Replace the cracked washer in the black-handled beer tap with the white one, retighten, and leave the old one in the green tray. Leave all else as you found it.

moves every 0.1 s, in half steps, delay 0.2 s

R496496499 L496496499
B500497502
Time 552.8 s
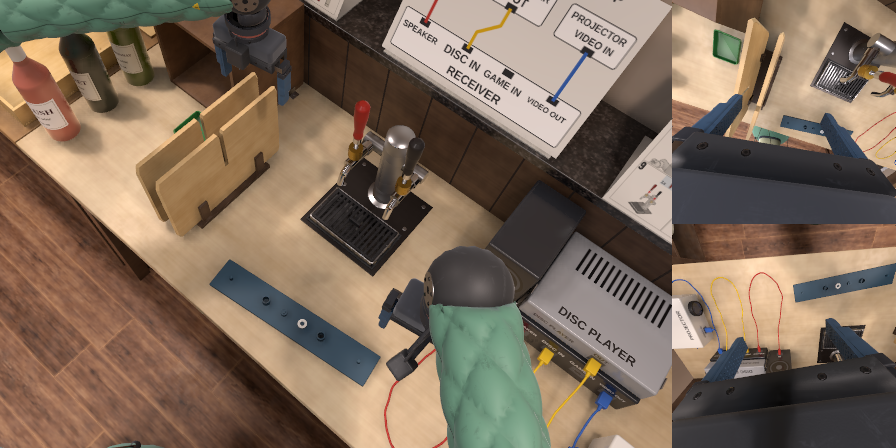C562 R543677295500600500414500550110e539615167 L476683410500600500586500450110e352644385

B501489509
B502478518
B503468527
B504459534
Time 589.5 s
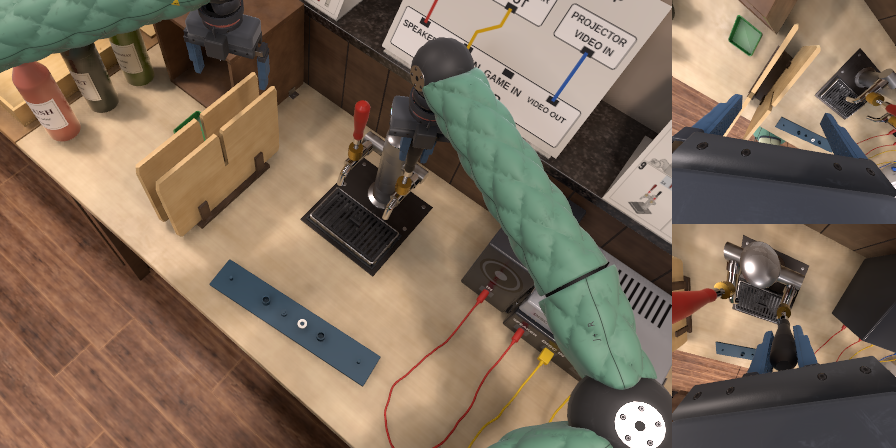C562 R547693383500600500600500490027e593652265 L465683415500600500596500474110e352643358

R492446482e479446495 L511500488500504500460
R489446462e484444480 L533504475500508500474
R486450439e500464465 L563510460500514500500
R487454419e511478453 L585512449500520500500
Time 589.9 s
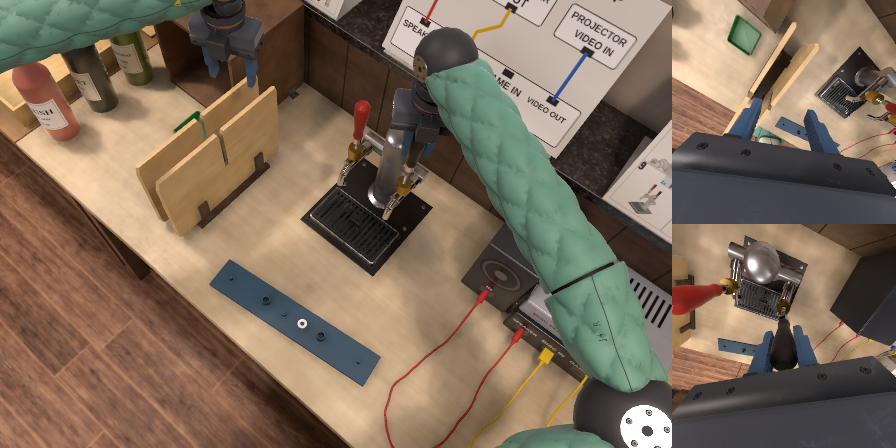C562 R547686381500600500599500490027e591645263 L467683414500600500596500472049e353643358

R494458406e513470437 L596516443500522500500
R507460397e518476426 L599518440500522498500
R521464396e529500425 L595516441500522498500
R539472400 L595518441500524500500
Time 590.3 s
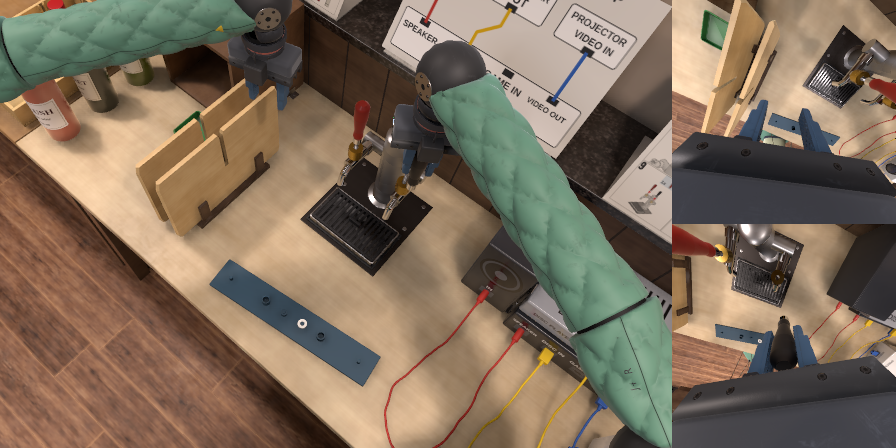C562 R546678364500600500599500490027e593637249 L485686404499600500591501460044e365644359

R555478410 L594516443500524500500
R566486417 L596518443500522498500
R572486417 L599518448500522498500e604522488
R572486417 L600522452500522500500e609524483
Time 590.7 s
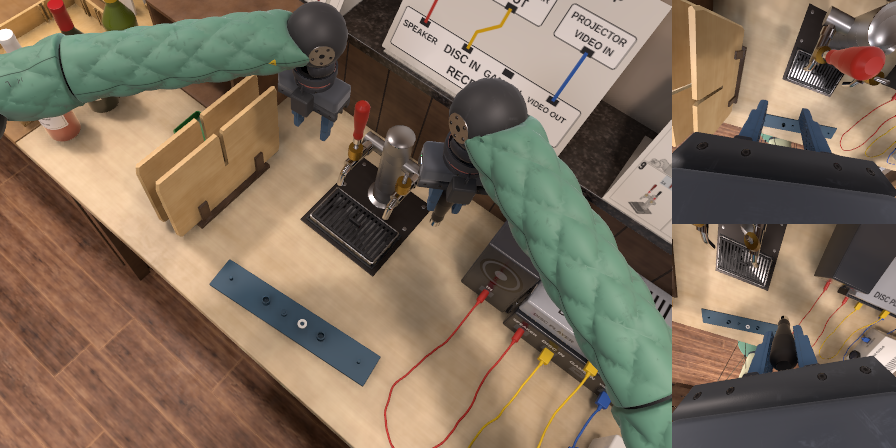C562 R555673345500600500599500490027e600639231 L505690392499600500584500445044e381646358

R571488419 L602522463500522500500e616528479
R571488419 L605526474500522498500
R571488421 L598526487500520498500
R570488423e521556441 L588524495500518500500
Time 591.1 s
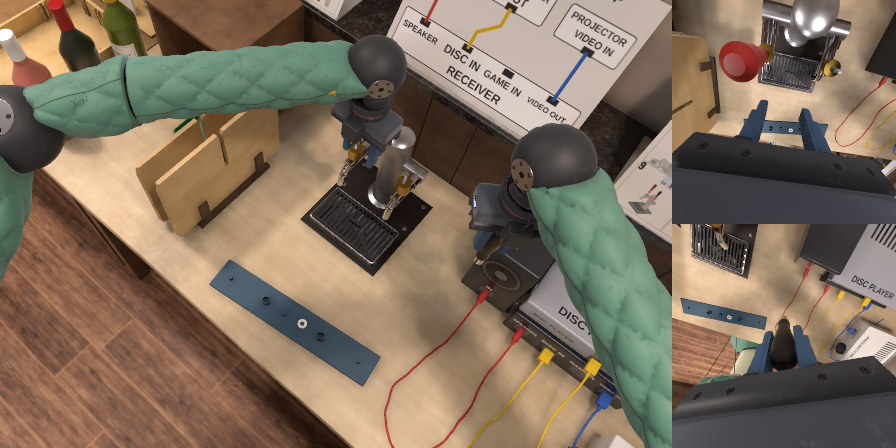C562 R570671328500600500599500490027e607648214 L527695383499600500574500433044e400648355

R560488432e518554453 L570520499500514500500
R543492451e511538470 L554514499502510499500
R522492470 L533506502502508499500
R505492487 L510500500
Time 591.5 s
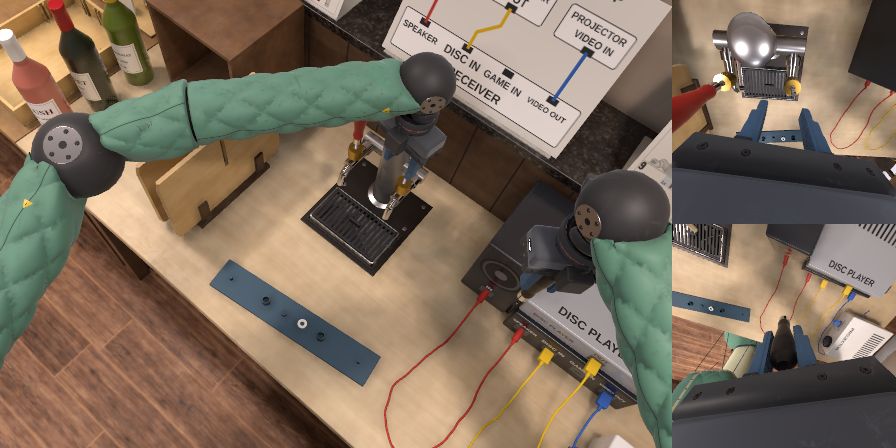C562 R586670313500600500599500490027e612660199 L546701383499600500565500424044e422655349

hold
hold
hold
R499498498
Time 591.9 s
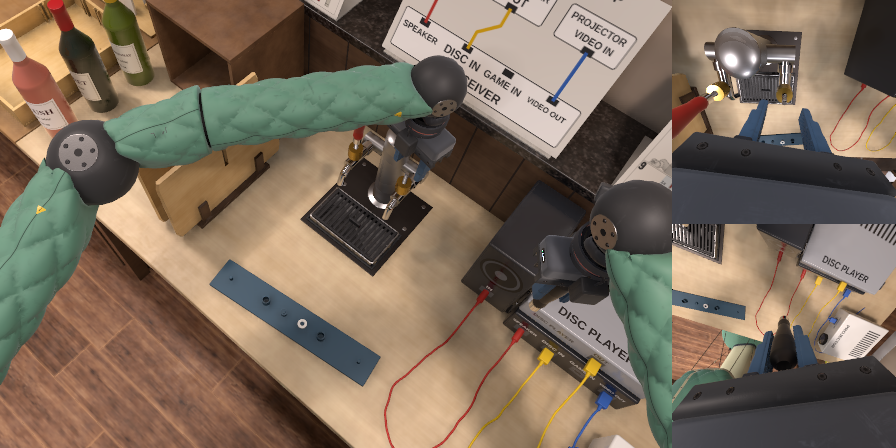C562 R587669311500600500599500490027e612661197 L547702383500600500563500423044e424655348

hold
R497498497 L497494497
L495494497
hold
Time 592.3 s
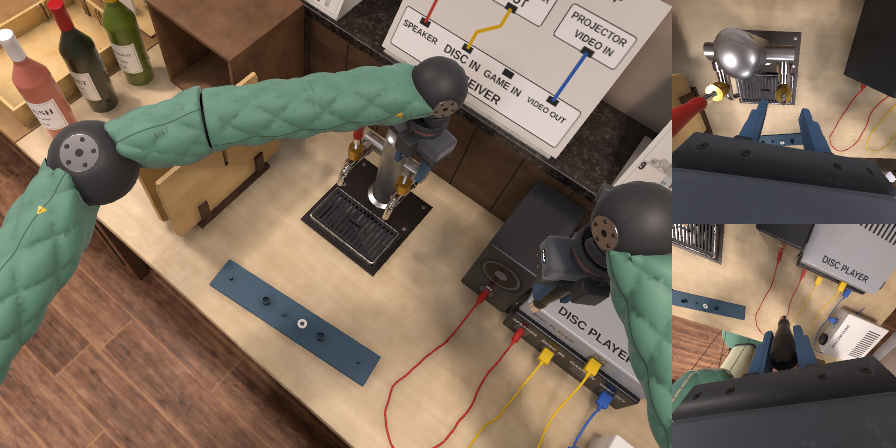C562 R587670311500600500599500490027e612661197 L548702383499600500563501423044e425655348

R496496499
hold
L497502497
L498524500
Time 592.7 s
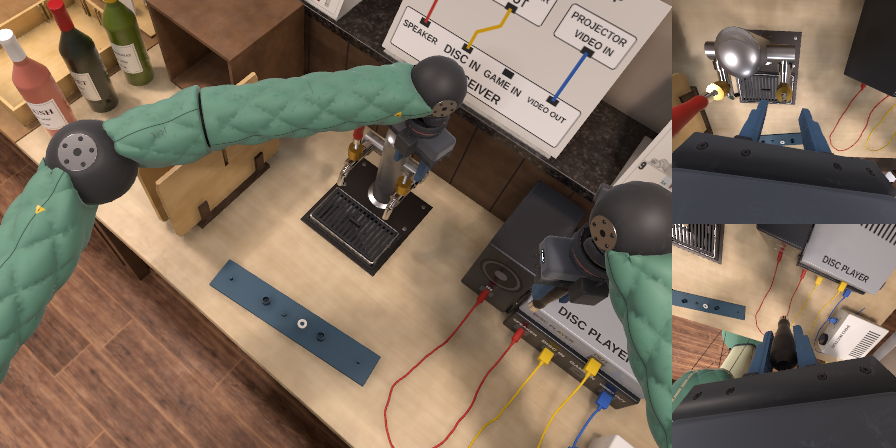C562 R587670311500600500599500490027e612661197 L547701383500600500564501423044e424655348

L498550501
L498566501
L498568500
L499552498
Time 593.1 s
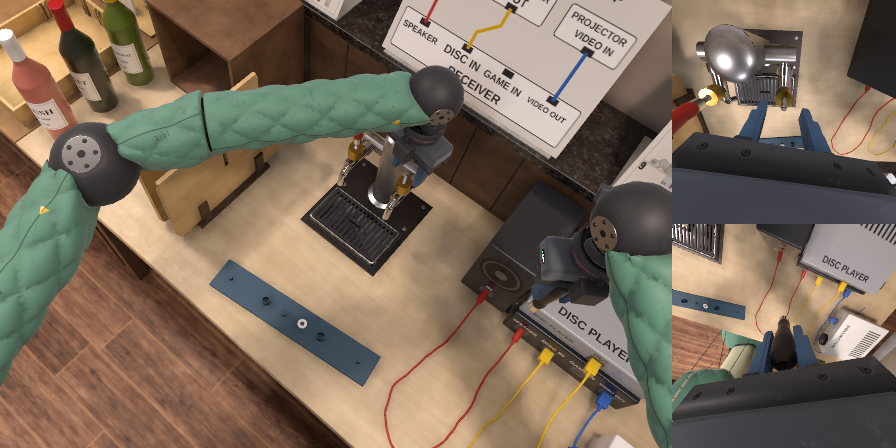C562 R587670311500600500599500490027e612661197 L547710383499600500564501423044e424660350

L497534497
L497514497
hold
hold
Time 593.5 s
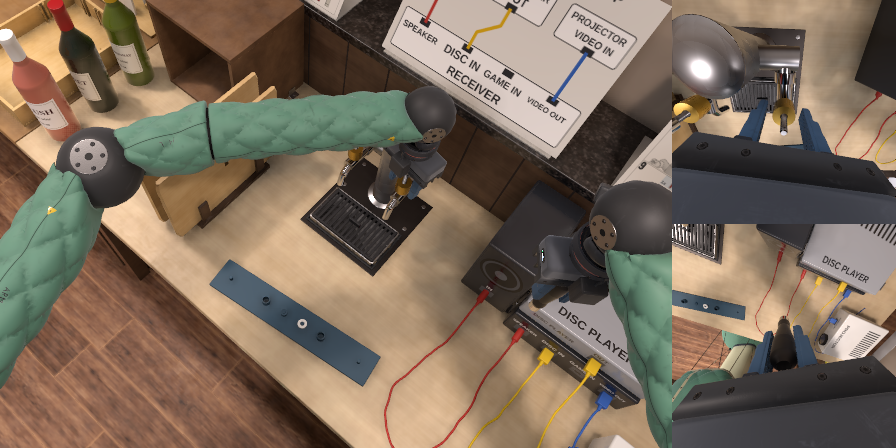C562 R587670311500600500599500490027e612661197 L547719383499600500563501423044e424664351

hold
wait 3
L494496499
hold
hold
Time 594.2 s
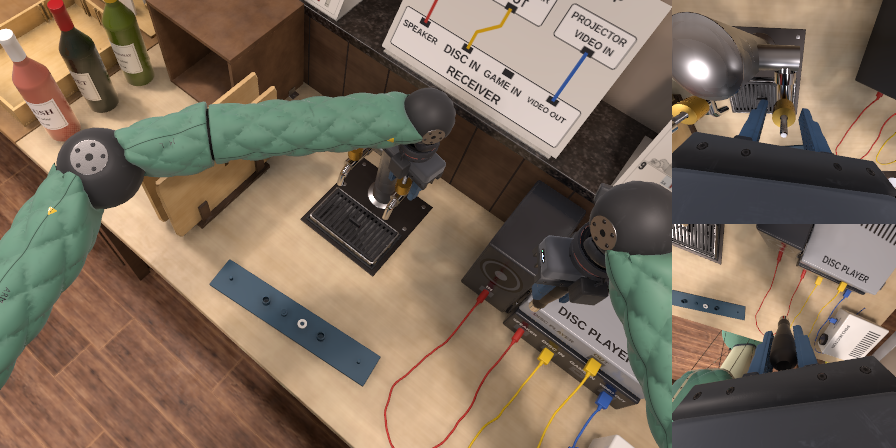C562 R587670311500600500599500490027e612661197 L548719383499600500563501423044e424664351

hold
L499498498500500500460
L499500498500500500460
L499500498500500500460
L498498500500492498500
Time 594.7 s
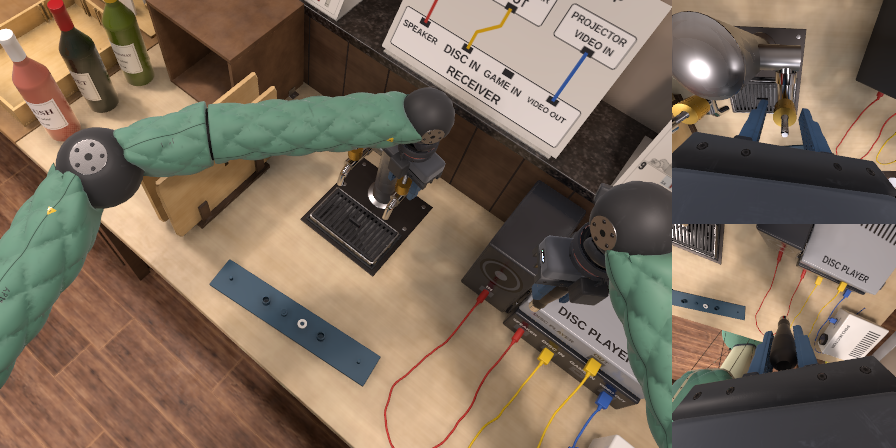C562 R587670311500600500599500490027e612661197 L547719383499600500563501423044e423664352

L496496499500454498472
L496496499500414500500e522500487
L496496499500390500500
L498496500500384500500
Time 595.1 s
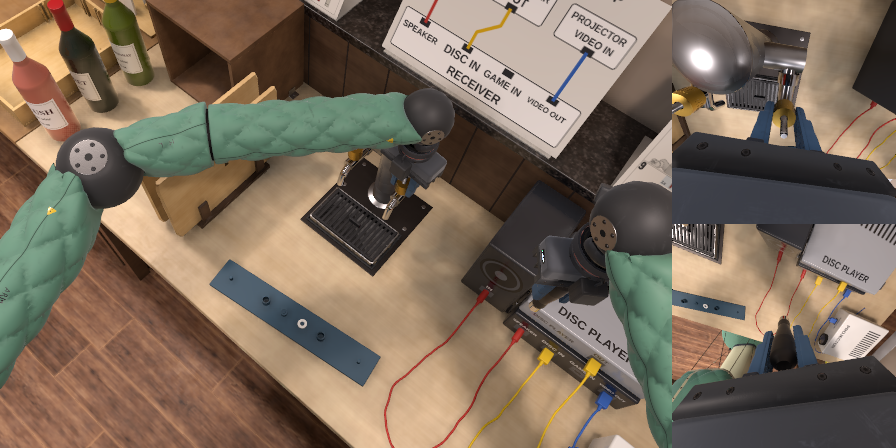C562 R587670311500600500599500490027e612661197 L548719383500600500583500444028e424663351

L496496499500386500500
L496496499500388500500e524494485
L496496499500386500500
L496496499502384500500
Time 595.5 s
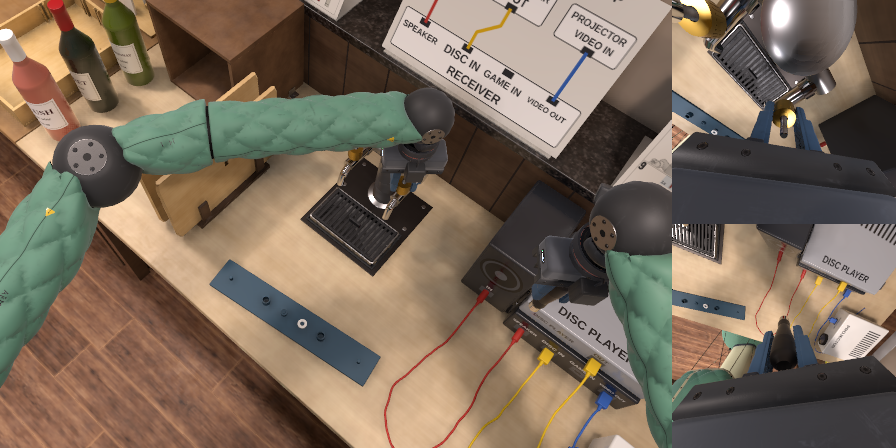C562 R587670311500600500599500490027e612661197 L548719383500600499598500521028e424660350

L496496499502386500500
L496496499500388500500e529494484
L496496499500388500500
L496496499500384500500
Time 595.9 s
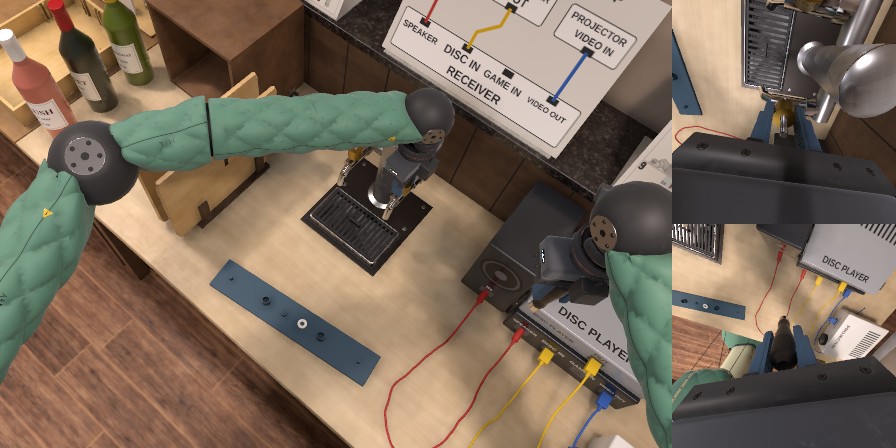C562 R587670311500600500599500490027e612661197 L548719383500600500560500580028e424656349

L496496499500386500500
L496496499500388500500e529492480
L496496499500386500500
L496496499500384500500
